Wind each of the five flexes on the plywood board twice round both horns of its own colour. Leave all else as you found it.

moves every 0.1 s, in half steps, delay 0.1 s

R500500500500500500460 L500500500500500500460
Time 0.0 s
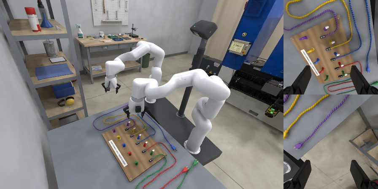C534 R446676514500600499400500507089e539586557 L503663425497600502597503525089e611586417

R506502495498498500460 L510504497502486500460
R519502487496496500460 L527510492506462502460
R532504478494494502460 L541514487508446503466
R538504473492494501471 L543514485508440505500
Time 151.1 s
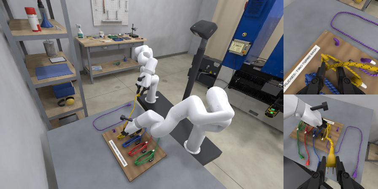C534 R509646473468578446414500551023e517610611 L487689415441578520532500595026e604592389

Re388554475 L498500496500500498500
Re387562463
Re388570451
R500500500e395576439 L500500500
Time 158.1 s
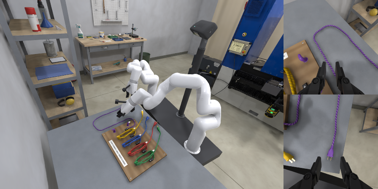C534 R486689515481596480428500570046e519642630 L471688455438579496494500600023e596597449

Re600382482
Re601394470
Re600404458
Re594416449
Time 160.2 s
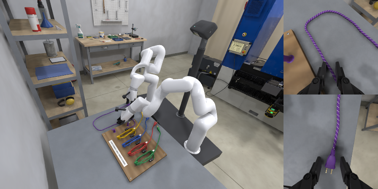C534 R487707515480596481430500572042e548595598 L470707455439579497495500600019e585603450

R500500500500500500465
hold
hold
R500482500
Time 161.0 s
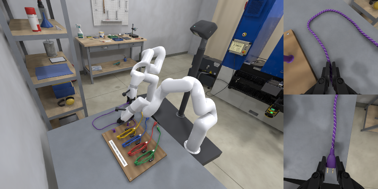C534 R486697515478595480431500572023e555605611 L470707455439579497495500600006e585603450

R466392501494502505500e513540539
R460396501494502505500e502524522
R452396500493500507500e495512512
R450398500493500507500e490502505
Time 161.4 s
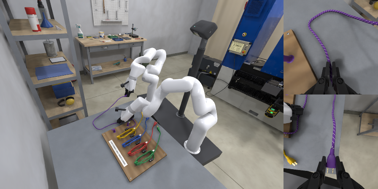C534 R479675515474593475432500573023e556611617 L470707455439579497495500600006e585603450

R448398500491502509500e488496499
R448400500493502509500e486492495 L496498498500502500500
R450402500493502507500e485488491 L491494493500506500500
R448398500491502507500e483484489 L481488486500508500500
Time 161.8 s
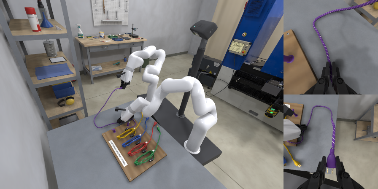C534 R469655515468590470432500574023e553610617 L470707455439579498496500600006e584603448

R450402502493502507500e483484487 L475482484500512500500
R448402502493502509500e481482484 L469480481502516500500
R448400500493502509500e479480482 L464478477502518500500
R448402500491502509500e478478480 L460476473502520500500
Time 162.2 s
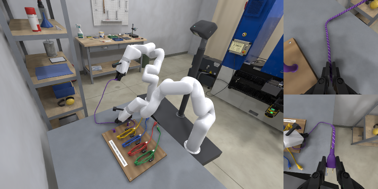C534 R458634515462586466433500575023e550606613 L465704451438579503505500600006e579601439

R448402500491502509500e478478478 L458478475500522500500
R448402500491502509500e476476474 L456482470500520498500
R450402500493502509500e474476472 L454484472502522500500
R450402502493502509500e474476470 L454486470502522500500
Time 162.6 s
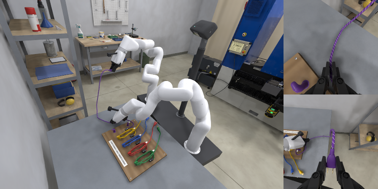C534 R448614515457582462434500575023e545601608 L456699446440579511519501598006e573601425

R448398500491502509500e473476466 L455490466502522500500
R450402500493502509500e471474462 L456490472502520500500
R448402502493502509500e471476458 L458492475502520500500
R452404502493502509500e471476456 L464496477500518500500
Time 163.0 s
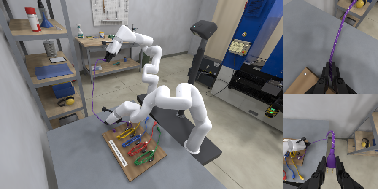C534 R437594515451577458435500576023e539596600 L447697440442579520533500594006e568605414

R456412500491502509500e473480456 L468496475500514500500
R466432499 L477498486502510500500
R482468501498500504500 L489500491
hold
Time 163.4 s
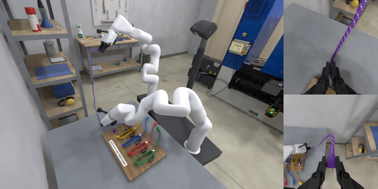C534 R429578515448573456436500577023e534593593 L441696436444579526542500591006e565608408

hold
L500500498498500500500
hold
hold
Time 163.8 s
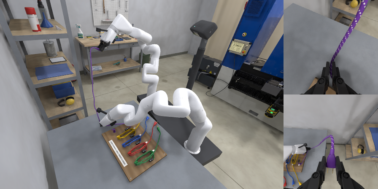C534 R429578515447572456436500576023e534593593 L441696436444579526542500591006e566608409

hold
hold
R500500502
R500500504
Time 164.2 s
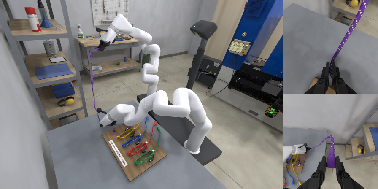C534 R429578515447572456436500576023e534593593 L441696436444579526542500591006e566608409

hold
hold
hold
hold
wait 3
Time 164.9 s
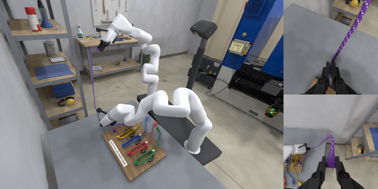C534 R429578516447572456436500576023e534593594 L441696436444579526542500591006e566608409

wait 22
R503516488500498500500 L508514475500496500500
R506534476500494500500 L516526449500492500500
R509544469500492500500 L524530432500490500500
R508540471498494502500 L527520438502490500500
R510534475498494502500 L533508444500490500500
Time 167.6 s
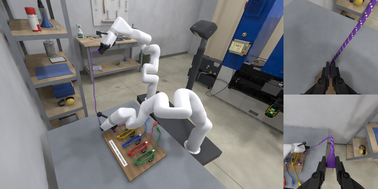C534 R430584511449573454433500574023e535594596 L445701426443579523537500593006e567607404

R510532475500494500500 L541506443500492500500
R512522479500494500500 L550502456500494500500
R513518483500496500500 L555498466500494500500
R513508493 L559492485
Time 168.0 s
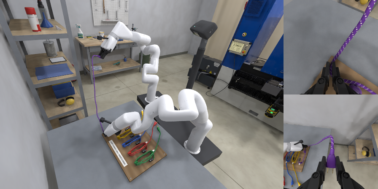C534 R432590506451572452430500571023e534595598 L454702417441579520532500595006e574603399

R508496501 L560484501498502500500
R503482512 L553474518
R500472520500504500500 L544466532500506498500
R498468524 L536470545500510498500
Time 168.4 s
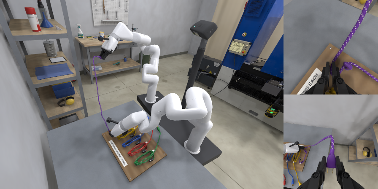C534 R434589507451572451430500571023e535595599 L464697418441578519532501595006e582597399

R496470524500506500500 L530480553500512498500
R492472523500506500500e505492486 L509488557500512498500
R492470523500506500500 L492488554500510498540
R496472522500506500500 L487492533500506498540
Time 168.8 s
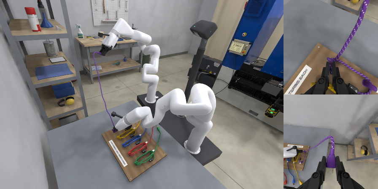C534 R433583512449572453432500574023e536594597 L468693428443578524539500592006e585595403

R502476528500508500500 L495496514500502500540
R507472535500508500500 L496486506500502502540
R511468541500508500500 L493474515500506504500
R509468541500508500500 L486452527498510506500
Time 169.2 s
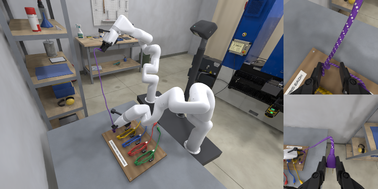C534 R433577518447573456436500577023e537594597 L467691432444579525541500591056e585594404

R507474533500506500500 L483440535498514506500
R505484516 L478422548497516508500
R499492508500504500500 L476418550497518510500
R498496504 L474408554497520512500
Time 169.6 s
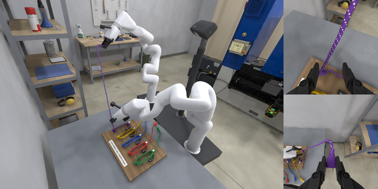C534 R435573523446573458438500579023e537594596 L463678440442576529550505587056e588592406

L474412554497520510500
L472408554497518512500
L475410558497520512500
L474412554497520510500
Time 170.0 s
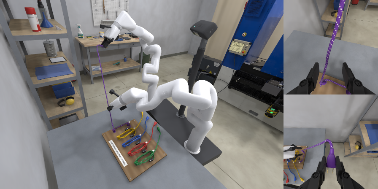C534 R434573524446573459439500579023e537594596 L458660451441572536561511579056e590592408

L469412558499520510500
L467420564499520510500
L463422563499516510500
L457432563500510506500
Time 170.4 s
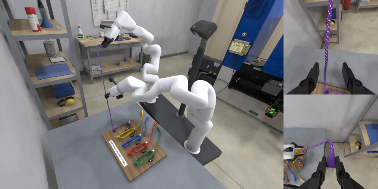C534 R434573524446573459439500579023e538594596 L451642463441568543570517569056e585594409

L457442563
L459454555
L468466544502500502500
L482482525
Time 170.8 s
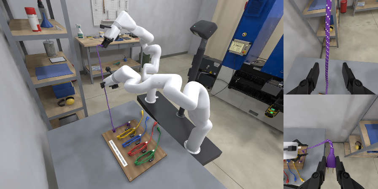C534 R434573524446573459439500579023e537594596 L443631475441568545572518567056e575599413

hold
R502498500
hold
L500502502
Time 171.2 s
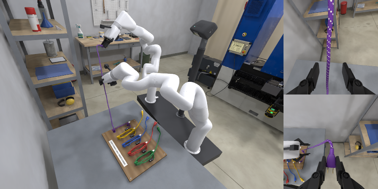C534 R434573524446573459439500579023e538594596 L441629477441567545572518567056e575600413

hold
L500500500500500500460
L500500500500500500460
L500500500500500500460
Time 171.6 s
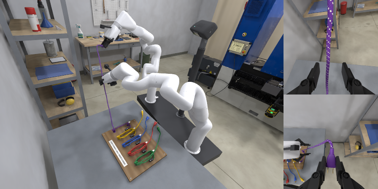C534 R434573524446573459439500579023e538594596 L441629477441567545572518567040e574600413

L500500500500500500460
hold
hold
R500504498 L520500506
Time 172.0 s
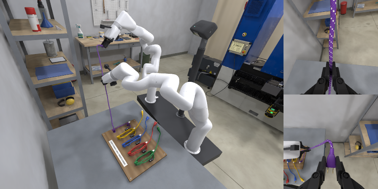C534 R434573524446573459439500579023e538594596 L441630477441567545572518567006e574600413

R503512492500498500500 L551500512500502498500
R507526483500494502500 L590500523502504496500
R514542473500492502500 L616502525503504492500
R529562464500490500500 L640508529503506490500
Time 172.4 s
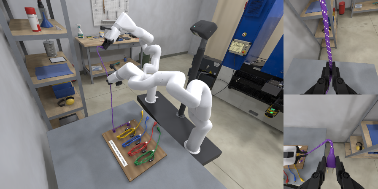C534 R436578520447573457437500577023e538595599 L457630481443567547573515566006e588592414

R544578455500486500500e519524540 L654512526501508490500
R562590455500482500500e524530546 L659526519501508488500
R578598454500480498500 L658540511499506488500e659494573
R592598457500478498500 L655554498499504488500
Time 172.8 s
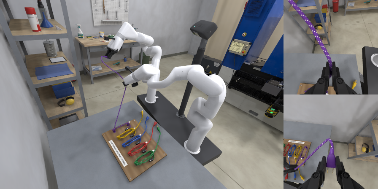C534 R447596511453573451428500570023e543601608 L488635484450571550577510563006e619586427

R600602456502476496500 L648566486499504488500
R604602456504472496500 L639576473501502486500
R604604452508470495500e499538536 L634586461499500484500
R600602450508470495500e494528526 L624592450499498486500
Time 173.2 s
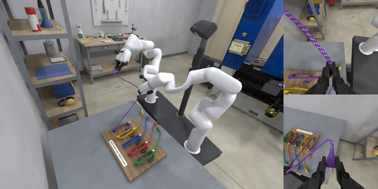C534 R468616502464576446417499555023e544611618 L516651478456575549577504563006e645592431

R595604445508468495500e484522519 L613598441497498488500
R584610453504470496500e480522518 L599612442497498490500
R578616458504472496500e483522517 L584624453497500492500
R564614475504478496500e491520515 L564640475498504496500
